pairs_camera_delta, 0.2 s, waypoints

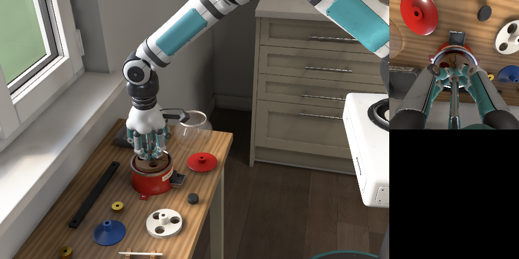R -117 60 1152, 4 82 57, -90 28 -34, 15, tips 0 -15 146, 14 -5 145, 9 12 146, -8 14 146, -15 -5 146. Base. Camera 801, -4 -82 -57

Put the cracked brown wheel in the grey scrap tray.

position x=-1 y=-18 z=-13 rotation rx=+0.0 ry=+0.0 rz=+0.1 grip=-15 thumb thumb_x=+0 thumb_y=+13 thumb_z=-8 index index_x=-16 index_y=+6 index_z=-10 middle middle_x=-11 middle_y=-16 middle_z=-12 ring ring_x=+10 ring_y=-17 ring_z=-12 little little_x=+20 little_y=+6 little_z=-13 | base forward=+0 left=+0 turn_left=+0.0
